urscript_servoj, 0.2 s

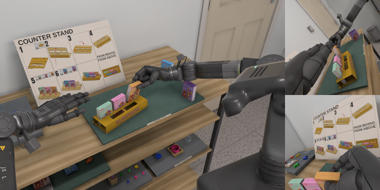R joints 118 19 -123 67 -144 -29 -41, 663 67 117, -23 89 -39, 92 33 20, 5, tips 15 34 124, 15 62 125, 7 45 63, -10 42 56, -22 42 51. L joints 61 74 -20 90 -51 76 133, 496 357 149, 23 -43 -87, -41 77 -48, 30, tips 55 -104 75, 27 -143 97, 4 -153 102, -17 -142 101, -40 -121 88. Torso joints 153. Base. Camera -110 377 697, 73 -32 -60, -40 -92 0
servoj([2.0581, 0.3354, -2.1464, 1.1629, -2.5115, -0.5026, -0.7241]) # right
rq_move(243) # right
set_thumb([0.015, 0.034, 0.124]) # right
set_index([0.015, 0.062, 0.125]) # right
set_middle([0.007, 0.045, 0.063]) # right
set_ring([-0.010, 0.042, 0.056]) # right
set_little([-0.022, 0.042, 0.051]) # right
servoj([1.0726, 1.2934, -0.3449, 1.5755, -0.8908, 1.3233, 2.3154]) # left
rq_move(176) # left
set_thumb([0.055, -0.104, 0.075]) # left
set_index([0.027, -0.143, 0.097]) # left
set_middle([0.004, -0.153, 0.102]) # left
set_ring([-0.017, -0.142, 0.101]) # left
set_little([-0.040, -0.121, 0.088]) # left
set_torso([0.153])
set_base([0.000, 0.000, 0.0000])

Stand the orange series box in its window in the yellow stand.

servoj([2.0836, 0.3009, -2.1983, 1.1365, -2.5223, -0.5156, -0.6645]) # right
rq_move(255) # right
set_thumb([0.017, 0.044, 0.122]) # right
set_index([0.017, 0.051, 0.122]) # right
set_middle([0.007, 0.046, 0.063]) # right
set_ring([-0.010, 0.043, 0.056]) # right
set_ring([-0.018, -0.145, 0.097]) # left
set_little([-0.039, -0.123, 0.085]) # left
set_base([0.000, 0.000, 0.0003])
